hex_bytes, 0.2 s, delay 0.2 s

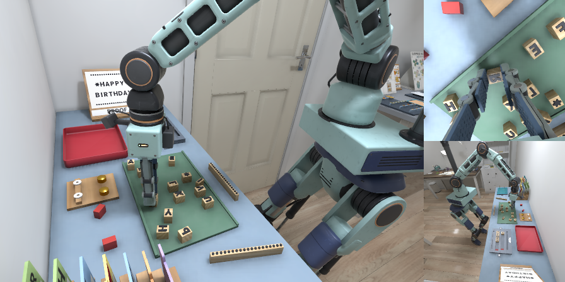R -105 383 426, 1 100 0, -5 1 100, 23. Base. Camera 427, 4 48 87, 100 -9 0

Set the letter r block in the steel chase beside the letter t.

7FF8017EB800800800E80800800800
